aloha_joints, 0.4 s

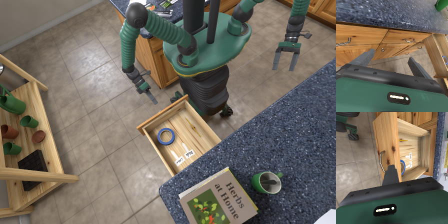R joints 104 36 -6 124 49 59 -72, 120 -493 145, 69 13 -72, 70 13 70, 0. L joints 42 26 1 139 80 48 47, 412 248 180, 53 -52 -67, -43 -85 32, 110. Torso joints 599. Base. Camera 639 -595 1006, -43 14 -89, 54 83 -13
[0.735, 0.448, 0.021, 2.419, 1.394, 0.840, 0.815, 1.00, 1.822, 0.625, -0.110, 2.170, 0.860, 1.029, -1.253, 0.00, 0.599, 0.000, 0.000, 0.000]

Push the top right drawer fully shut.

[0.735, 0.446, 0.020, 2.419, 1.394, 0.840, 0.815, 1.00, 1.838, 0.734, -0.033, 2.222, 0.980, 0.864, -1.361, 0.00, 0.599, 0.000, 0.000, 0.000]
